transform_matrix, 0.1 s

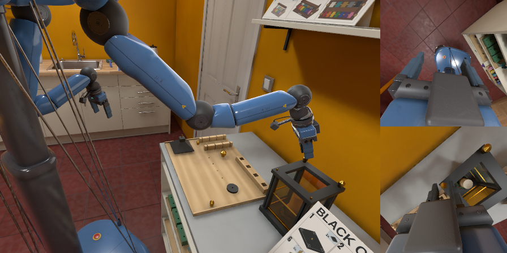R 496 -732 253, 20 -36 -91, -87 -49 0, 28. L 303 239 157, 20 2 -98, 10 -99 0, 94. Base. Camera -267 -736 671, 72 50 -48, 59 -80 6
right matrix: 0.446 -0.872 0.203 0.496 -0.795 -0.490 -0.358 -0.732 0.411 -0.002 -0.912 0.253; gripper: 0.028
left matrix: 0.974 0.101 0.205 0.303 0.098 -0.995 0.023 0.239 0.206 -0.003 -0.979 0.157; gripper: 0.094
base: 0.000 0.000 0.000

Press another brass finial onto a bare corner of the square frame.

right matrix: 0.356 -0.921 0.161 0.473 -0.844 -0.390 -0.367 -0.713 0.401 -0.005 -0.916 0.262
left matrix: 0.974 0.101 0.205 0.302 0.098 -0.995 0.023 0.239 0.206 -0.002 -0.978 0.157
